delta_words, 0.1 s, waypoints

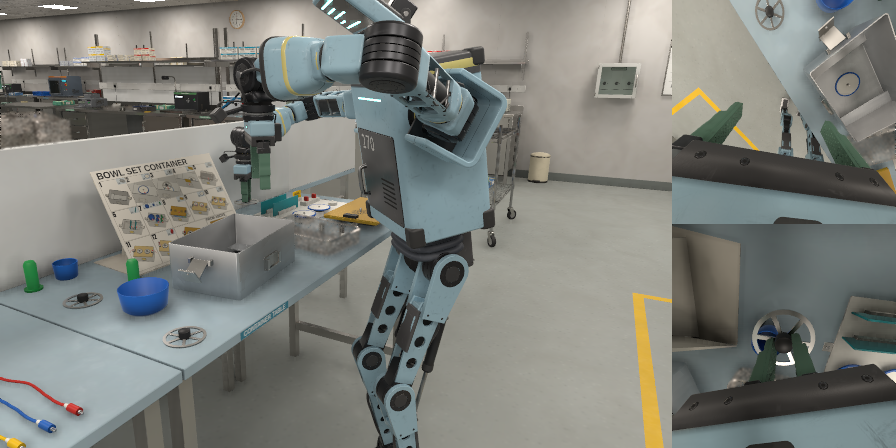R -310 406 1694, -1 100 0, 14 0 99, 23. L -158 206 1038, 0 100 0, -29 0 96, 110. Base. Camera 510, 0 28 96, 100 -1 0

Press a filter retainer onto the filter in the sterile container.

R right 22 up 9 near 21 ccw 2 close 23 L right 0 B500500500
